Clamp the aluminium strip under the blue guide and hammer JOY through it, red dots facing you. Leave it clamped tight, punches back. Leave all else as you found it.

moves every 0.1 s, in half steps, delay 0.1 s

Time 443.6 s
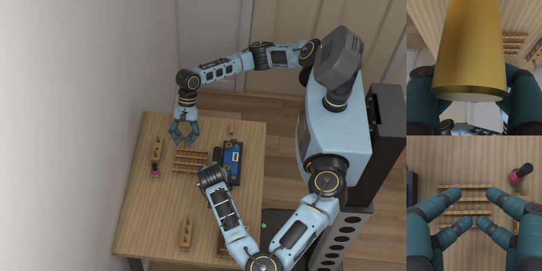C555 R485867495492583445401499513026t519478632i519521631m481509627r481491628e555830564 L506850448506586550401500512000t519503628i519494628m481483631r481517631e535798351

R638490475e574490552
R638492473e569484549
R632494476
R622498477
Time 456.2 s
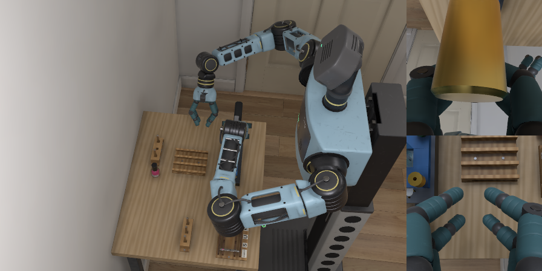C555 R497872520493583444401500512022t519480631i519519631m481518631r481481631e572821579 L524859497510581558401503513000t519503628i519494628m481483631r481517631e514806388

R536490459 L458466385
R554486440 L457468381496500501500e535462393
R570486421 L457472381
R581484409 L457472379496500501500
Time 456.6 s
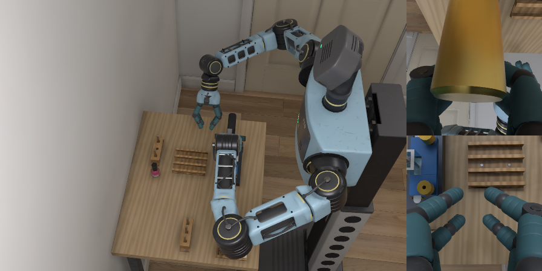C555 R503871513493583445401500512022t519481631i519519631m481518631r481481631e575820580 L518854480509581558401503512000t519503628i519494628m481483631r481517631e519800370

R586486404 L457474379
R587488402 L457476381496500501500
R582490405 L459482389r500461475
R574494415 L464486400494500502500
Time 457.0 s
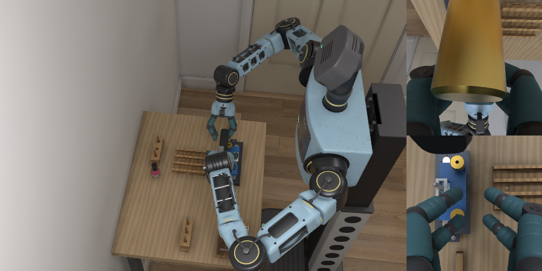C555 R516869498493583445401500512022t519481631i519519631m481518631r481481631e577822579 L511850461509582557401502512000t519503628i519494628m481483631r481517631e530797355

R557500437 L473492422
R540504458 L481496447
R523504479 L490500472
hold
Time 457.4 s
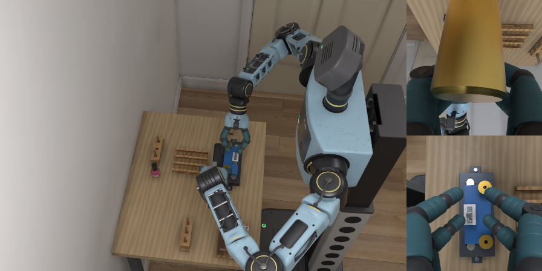C555 R525869487493583445401500512022t519481631i519519631m481518631r481481631e577825577 L506850448508582556401502512000t519503628i519494628m481483631r481517631e536796349

hold
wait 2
R502500499
hold
hold
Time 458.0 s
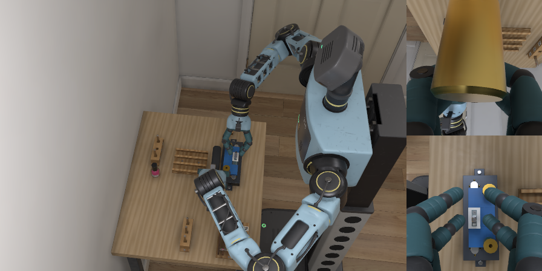C555 R526869487493583444401500512022t519481631i519519631m481518631r481481631e577825577 L505850448509583556401502512000t519503628i519494628m481483631r481517631e536796349

L502498501
hold
hold
L504496499496500501500
hold
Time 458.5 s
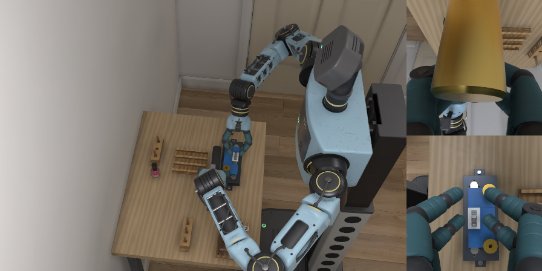C555 R526869487493583444401500512022t519481631i519519631m481518631r481481631e577825577 L505850448508583555401502512000t519503628i519494628m481483631r481517631e536796349

hold
R504506501
R505516503
R505526503
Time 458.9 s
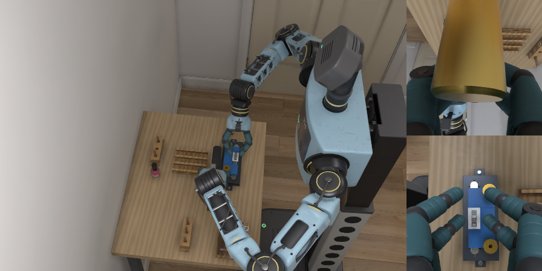C555 R526870487493583444401500512022t519481631i519519631m481518631r481481631e578825577 L506850448508583555401502512000t519503628i519494628m481483631r481517631e536796349

R504532501
R504532499
R502526499
R502518501
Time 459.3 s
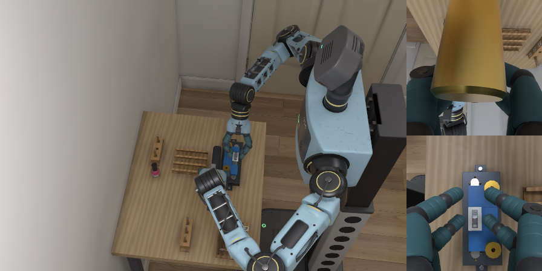C555 R526876487493583444401500512022t519481631i519519631m481518631r481481631e579827576 L506850448508583555401502512000t519503628i519494628m481483631r481517631e536796349

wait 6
R502498501
hold
hold
hold
